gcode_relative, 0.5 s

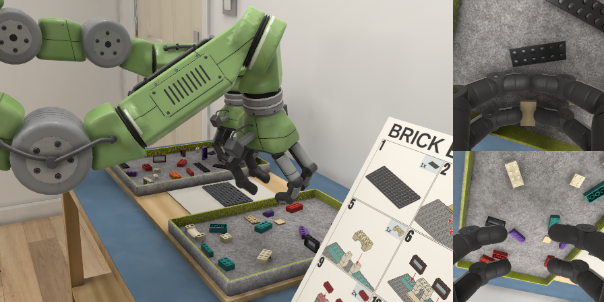R 521 -230 114, 22 10 -97, -42 91 0, 35, tips 18 -26 131, 18 25 130, -18 25 130, -18 -25 130. L 661 165 18, 0 0 -100, -41 91 0, 0, tips 18 8 130, 18 -5 130, -18 -13 131, -18 13 131. Base. Camera 113 -865 425, 43 85 -31, 89 -45 1

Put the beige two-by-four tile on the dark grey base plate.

T1 G91 G1 X0.0 Y0.0 Z0.0 A0.0 B0.0 C0.0 S34.8
T2 G91 G1 X-0.2 Y-0.5 Z26.1
T2 M100 (thumb) 0.0 -2.0 -2.2
T2 M100 (index) 0.0 3.8 -3.4
T2 M100 (middle) 0.0 4.1 -2.9
T2 M100 (ring) 0.0 -4.3 -2.9
